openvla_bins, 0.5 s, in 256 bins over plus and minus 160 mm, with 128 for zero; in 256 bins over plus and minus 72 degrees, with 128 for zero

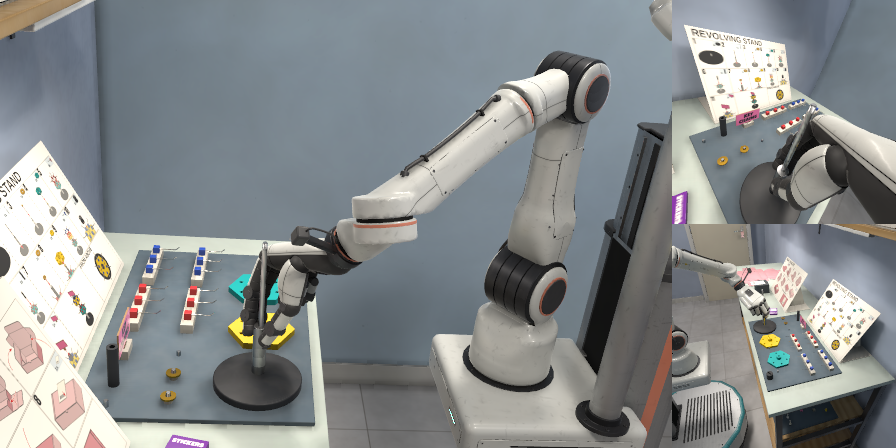R -116 166 1129, -38 90 21, -53 -40 75, 12, tips 22 49 177, 34 81 178, 9 84 178, -14 61 80, -31 59 72. Base. Camera 721, 9 -91 -40

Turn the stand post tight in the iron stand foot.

127 129 128 122 196 158 0 128 128 128 128 128 128 128 128 128 128 128 128 128 128 128 128 128 128
